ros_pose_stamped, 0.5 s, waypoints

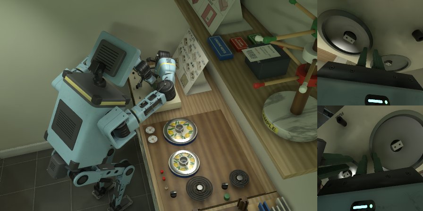R 567 21 96, -22 25 -94, 76 65 0, 18. L 513 -24 96, 34 0 -94, 1 100 1, 18. Base. Camera -436 -1219 1420, 45 55 -70, 73 -68 -6
right_pose: {position: {x: 0.5670, y: 0.0206, z: 0.0960}, orientation: {x: -0.410, y: -0.896, z: -0.072, w: 0.153}}
right_gripper: {position: 0.0181}
left_pose: {position: {x: 0.5129, y: -0.0242, z: 0.0964}, orientation: {x: 0.004, y: 0.985, z: 0.002, w: 0.173}}
left_gripper: {position: 0.0180}
base: {forward: 0.0000, left: 0.0000, turn_left: 0.000}

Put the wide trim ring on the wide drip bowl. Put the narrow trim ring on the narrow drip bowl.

right_pose: {position: {x: 0.5666, y: -0.0610, z: 0.1034}, orientation: {x: -0.405, y: -0.900, z: -0.078, w: 0.143}}
left_pose: {position: {x: 0.5180, y: 0.0196, z: 0.0911}, orientation: {x: -0.063, y: 0.994, z: 0.006, w: 0.084}}
base: {forward: -0.0001, left: -0.0001, turn_left: -0.001}
